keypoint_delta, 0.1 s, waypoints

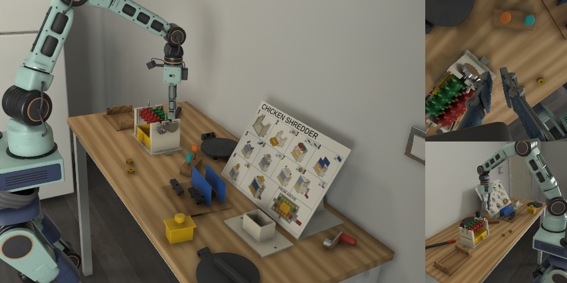R -104 635 1564, 0 100 1, 0 1 -100, 18. Base. Camera 827, 3 43 90, 100 -7 0

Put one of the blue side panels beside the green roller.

R551516429512500495486499499 B500500500
